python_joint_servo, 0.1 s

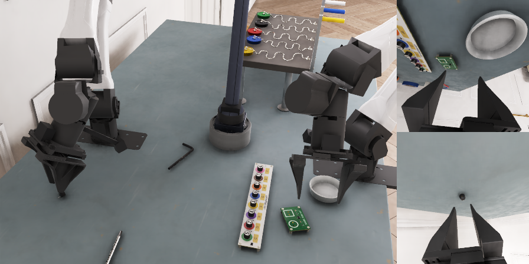R joints 14 -28 149 33 119 42, 278 -305 796, 49 -38 -78, 58 82 -3, 32. L joints 49 -39 150 45 118 44, 216 203 810, 60 3 -80, -4 100 1, 70. Camera 846 102 1366, -80 -17 -57, -21 98 1
right.servo_j([0.245, -0.495, 2.605, 0.577, 2.080, 0.727])
right.gripper.move(0.032)
left.servo_j([0.851, -0.679, 2.609, 0.781, 2.060, 0.776])
left.gripper.move(0.070)

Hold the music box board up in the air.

right.servo_j([0.289, -0.473, 2.615, 0.579, 2.098, 0.764])
left.servo_j([0.936, -0.516, 2.501, 0.838, 2.115, 0.963])
